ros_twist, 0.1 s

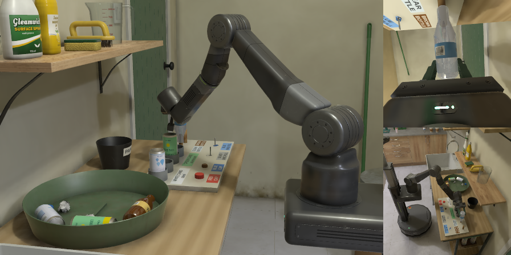R 593 -555 167, 6 -91 -41, 100 6 0, 48. Base. Camera 189 1131 538, 20 -95 -24, -98 -21 -1

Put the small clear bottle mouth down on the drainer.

twist: {linear: {x: 0.005, y: 0.000, z: -0.072}, angular: {x: 0.00, y: 0.00, z: 0.00}}
gripper: {position: 0.046}
cmd_vel: {linear: {x: 0.000, y: 0.000}, angular: {z: 0.00}}
